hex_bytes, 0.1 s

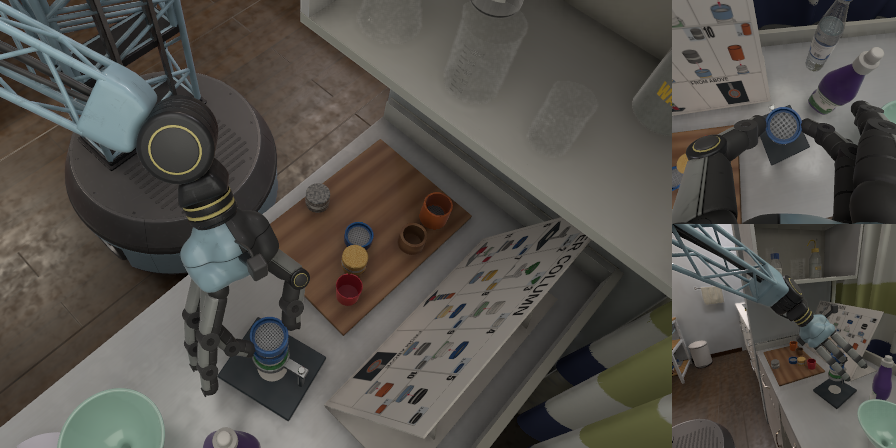R -48 735 243, 34 78 -52, -83 -1 -56, 44, tips 0 -35 176, 30 96 176, 0 32 177, -30 94 176. Camera 909, 5 87 48, 100 -6 0

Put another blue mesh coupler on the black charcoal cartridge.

7FF801800800800800CD980077A8208008008008008C7840800800800
